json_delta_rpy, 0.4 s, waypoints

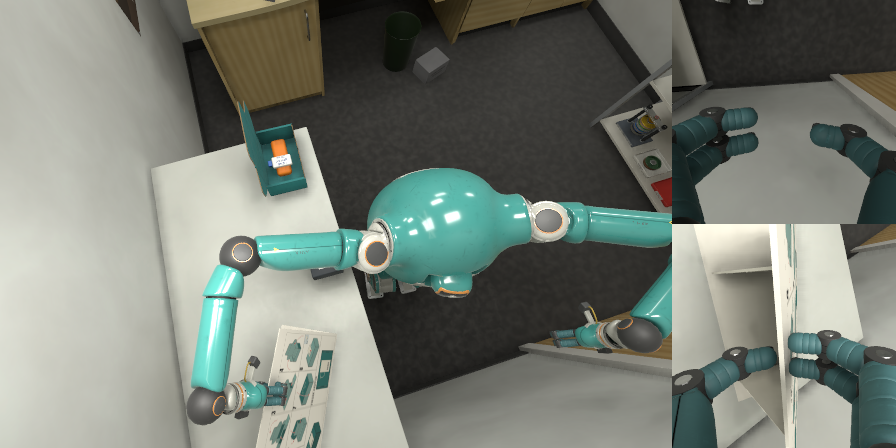R 340 -534 235, 12 39 -91, 29 87 40, 8, tips 0 -14 130, 12 11 131, -12 11 131. L 350 297 168, 4 0 -100, -1 100 0, 40, tips 0 29 129, 12 -28 131, -12 -28 131. Base. Camera 202 -341 1145, -29 4 -96, 16 99 -1

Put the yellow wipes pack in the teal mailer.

{"right": {"position": {"x": -3.1, "y": 0.1, "z": -0.3}, "grip": 0.02, "thumb": {"thumb_x": 0.0, "thumb_y": 6.3, "thumb_z": 0.1}, "index": {"index_x": 0.0, "index_y": 1.5, "index_z": 0.0}, "middle": {"middle_x": 0.0, "middle_y": 1.0, "middle_z": 0.0}}, "left": {"position": {"x": 0.1, "y": -0.1, "z": -0.1}, "rotation": {"roll": -0.2, "pitch": 0.2, "yaw": -0.5}, "thumb": {"thumb_x": 0.0, "thumb_y": 0.4, "thumb_z": 0.0}, "index": {"index_x": 0.0, "index_y": -0.6, "index_z": -0.6}, "middle": {"middle_x": 0.0, "middle_y": -0.9, "middle_z": -0.1}}, "base": {"forward": -0.3, "left": 0.1, "turn_left": 0.0}}
